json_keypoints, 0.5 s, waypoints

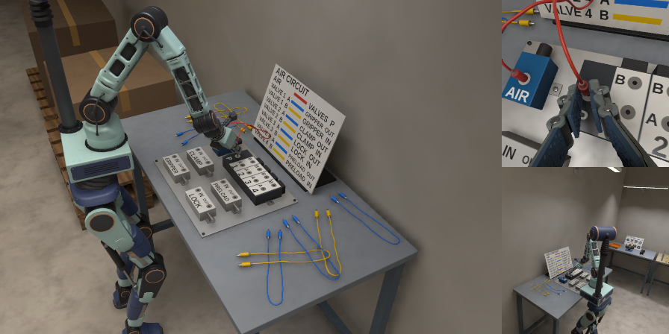R 485 -107 89, 51 38 -77, 59 -81 -1, 13. Base. Camera -38 -1526 1161, 30 73 -61, 93 -38 1
{"arm": {"points": [423.6, -152.4, 181.1, 475.2, -93.7, 88.6, 494.5, -120.0, 88.4]}, "base": [0.0, 0.0, 0.000]}

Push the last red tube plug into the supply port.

{"arm": {"points": [423.4, -152.5, 171.4, 479.0, -99.0, 78.9, 490.7, -115.2, 78.8]}}
